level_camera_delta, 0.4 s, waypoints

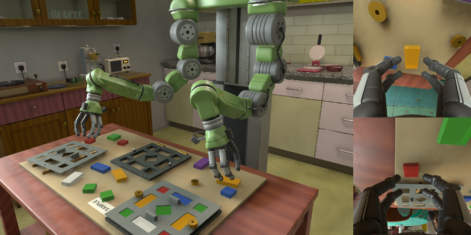R -410 425 1133, -19 91 -36, 88 0 -47, 46, tips 18 -31 147, 18 30 147, -18 30 147, -18 -30 147. L 150 427 769, 30 94 -17, 49 0 87, 45, tips 18 31 147, 18 -30 147, -18 -30 147, -18 30 147. Base. Camera 480, -1 30 95, 100 3 0

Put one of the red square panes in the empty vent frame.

R498512500500501500501t500500500i500500500m500500500r500500500 L500501501500500500501t500501500i500500500m500500500r500500500 B500500500
